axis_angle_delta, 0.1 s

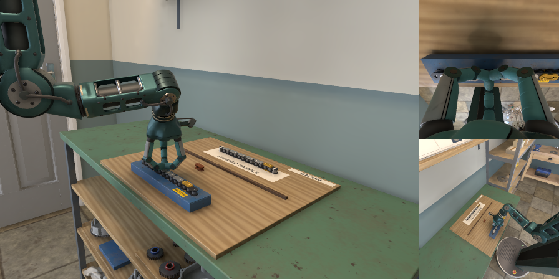R 360 -11 54, 0 0 -100, -48 -88 0, 0, tips 0 -6 136, 6 4 136, -6 3 136. Base. Camera -4 -648 368, 60 74 -30, 78 -62 3

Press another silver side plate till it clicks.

position: 0.1 -0.1 -1.1; rotation: -0.52 0.85 0.08 0.3; gripper: 1.7; thumb: 0.0 1.8 -1.5; index: -2.2 -1.3 -2.3; middle: 2.4 -1.4 -2.3
base: 0.0 0.0 0.0
